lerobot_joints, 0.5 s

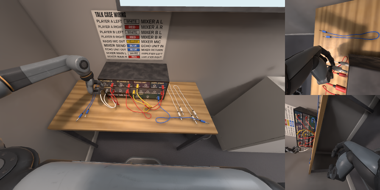R joints -53 24 -25 74 -28 68 129, 84 -146 737, 21 96 20, 87 -9 -48, 13, tips 17 26 108, 26 67 109, 6 44 75, -13 41 67. L joints 56 81 -67 92 -82 76 -26, 535 286 960, 38 -53 -76, 56 -52 64, 0, tips 10 -40 105, 24 -52 111, 6 -45 64, -14 -43 56. Torso joints 693. Base. Head 2 52. Camera 118 2 1442, 62 2 -79, 3 -100 0
{"right_j1.pos": -53.0, "right_j2.pos": 23.6, "right_j3.pos": -25.0, "right_j4.pos": 73.8, "right_j5.pos": -28.2, "right_j6.pos": 67.6, "right_j7.pos": 128.5, "right_grip.pos": 13, "right_thumb_x.pos": 17.4, "right_thumb_y.pos": 26.0, "right_thumb_z.pos": 107.9, "right_index_x.pos": 25.8, "right_index_y.pos": 66.6, "right_index_z.pos": 108.8, "right_middle_x.pos": 5.6, "right_middle_y.pos": 43.8, "right_middle_z.pos": 74.8, "right_ring_x.pos": -13.1, "right_ring_y.pos": 40.7, "right_ring_z.pos": 67.1, "left_j1.pos": 56.5, "left_j2.pos": 81.5, "left_j3.pos": -66.7, "left_j4.pos": 92.1, "left_j5.pos": -81.8, "left_j6.pos": 75.7, "left_j7.pos": -26.3, "left_grip.pos": 0, "left_thumb_x.pos": 10.5, "left_thumb_y.pos": -40.2, "left_thumb_z.pos": 105.3, "left_index_x.pos": 24.3, "left_index_y.pos": -52.3, "left_index_z.pos": 110.8, "left_middle_x.pos": 5.6, "left_middle_y.pos": -45.2, "left_middle_z.pos": 63.7, "left_ring_x.pos": -13.5, "left_ring_y.pos": -42.7, "left_ring_z.pos": 56.4, "t1.pos": 693.3, "forward.pos": 0.0, "left.pos": 0.0, "turn_left.pos": 0.0, "pan.pos": 1.9, "tilt.pos": 52.1}

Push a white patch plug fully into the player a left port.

{"right_j1.pos": -52.8, "right_j2.pos": 23.6, "right_j3.pos": -25.0, "right_j4.pos": 74.0, "right_j5.pos": -28.2, "right_j6.pos": 67.1, "right_j7.pos": 128.9, "right_grip.pos": 13, "right_thumb_x.pos": 17.7, "right_thumb_y.pos": 25.3, "right_thumb_z.pos": 108.4, "right_index_x.pos": 25.4, "right_index_y.pos": 66.5, "right_index_z.pos": 108.7, "right_middle_x.pos": 5.6, "right_middle_y.pos": 43.8, "right_middle_z.pos": 74.9, "right_ring_x.pos": -13.3, "right_ring_y.pos": 40.7, "right_ring_z.pos": 66.5, "left_j1.pos": 56.3, "left_j2.pos": 80.3, "left_j3.pos": -66.7, "left_j4.pos": 90.4, "left_j5.pos": -82.0, "left_j6.pos": 74.9, "left_j7.pos": -27.0, "left_grip.pos": 0, "left_thumb_x.pos": 18.7, "left_thumb_y.pos": -48.1, "left_thumb_z.pos": 101.7, "left_index_x.pos": 23.3, "left_index_y.pos": -37.5, "left_index_z.pos": 100.9, "left_middle_x.pos": 5.6, "left_middle_y.pos": -45.2, "left_middle_z.pos": 63.6, "left_ring_x.pos": -13.5, "left_ring_y.pos": -42.8, "left_ring_z.pos": 56.3, "t1.pos": 693.2, "forward.pos": 0.2, "left.pos": 0.0, "turn_left.pos": -0.1, "pan.pos": 1.8, "tilt.pos": 52.1}
